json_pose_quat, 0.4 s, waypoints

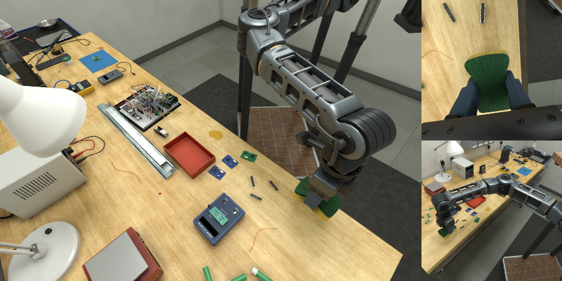R 916 -161 102, 0 -1 -100, -72 70 0, 45. Camera 1158 -373 603, -64 -8 -77, -4 100 -7
{"arm": {"position": [0.916, -0.161, 0.102], "rotation": [0.003, 0.389, -0.921, 0.002], "gripper": 0.045}}

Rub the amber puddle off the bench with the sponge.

{"arm": {"position": [0.842, -0.225, 0.099], "rotation": [0.004, 0.389, -0.921, 0.001], "gripper": 0.044}}
